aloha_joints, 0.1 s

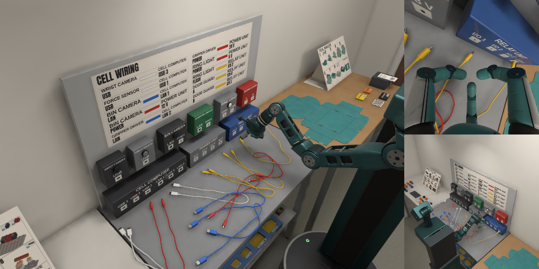R joints 95 46 81 28 -96 90, 40 -626 83, -26 -50 -83, -96 17 20, 22, tips 0 -19 136, 17 10 137, -16 9 137. Torso joints 534. Base. Camera 1056 7 976, -58 -55 -61, -69 72 1
[1.666, 0.810, 1.409, 0.485, -1.676, 1.578, 0.15, 0.000, -0.019, 0.136, 0.017, 0.010, 0.137, -0.016, 0.009, 0.137, 0.534, 0.000, 0.000, 0.000]

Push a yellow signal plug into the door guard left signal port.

[1.647, 0.840, 1.234, 0.452, -1.625, 1.444, 0.15, 0.000, -0.019, 0.136, 0.017, 0.009, 0.137, -0.016, 0.009, 0.137, 0.534, 0.000, 0.000, 0.000]
